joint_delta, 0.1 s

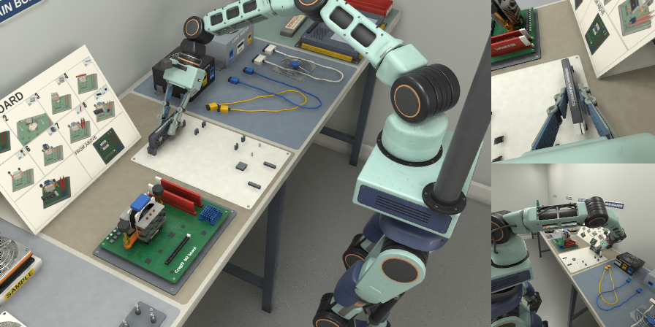R joints 29 74 42 60 -4 58 79, 677 63 47, 4 61 -79, 100 -1 5, 25. Torso joints 424. Base. Camera -66 1013 1008, 34 -65 -68, -88 -47 2

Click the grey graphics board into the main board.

R500500500501500500500482 B500500500
